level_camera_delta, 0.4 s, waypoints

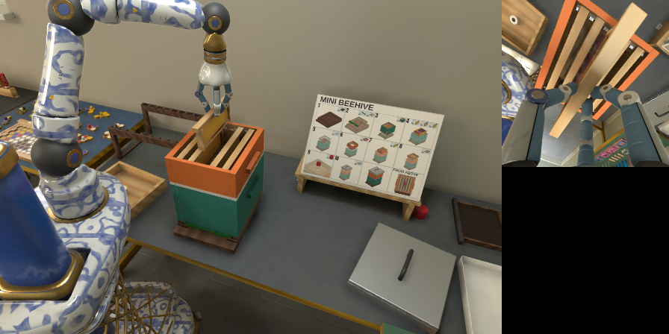R -103 453 842, -6 100 2, 94 7 -34, 18, tips 0 -21 147, 12 10 145, -11 9 144. Base. Camera 884, 0 62 78, 100 0 0

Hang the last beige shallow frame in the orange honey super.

R508513492500500499485t500509497i495495497m505494497 B500500500
